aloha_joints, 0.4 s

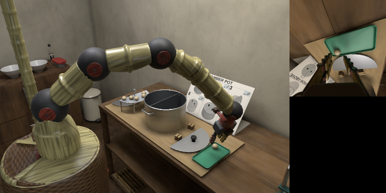R joints 15 51 24 62 38 46 49, 775 -72 97, 18 41 -89, -98 7 -16, 41. Torso joints 288. Base. Camera 51 -800 860, 36 81 -46, 91 -42 -3
[0.264, 0.883, 0.412, 1.088, 0.670, 0.803, 0.858, 0.31, 0.288, 0.000, 0.000, 0.000]

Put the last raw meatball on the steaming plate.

[0.267, 0.902, 0.417, 1.075, 0.676, 0.786, 0.845, 0.31, 0.288, 0.000, 0.000, 0.000]
